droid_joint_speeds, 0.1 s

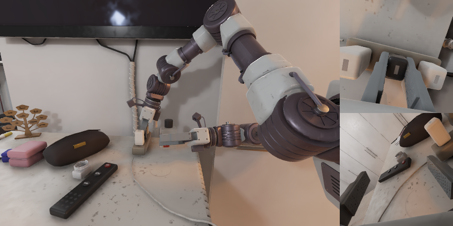R joints 67 -21 -91 83 -6 -6 -81, 285 468 92, -18 98 -5, 85 13 -51, 104. L joints 134 10 129 103 16 25 59, 424 577 42, -1 33 -95, 100 3 0, 27. Torso joints 766. Camera -218 417 320, 96 6 -26, 7 -100 2

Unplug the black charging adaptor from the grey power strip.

[-0.02, 0.01, -0.01, 0.00, 0.01, 0.01, -0.02, 0.00, -0.23, -0.20, -0.21, -0.05, 0.30, 0.23, 0.92, 1.00, 0.009]
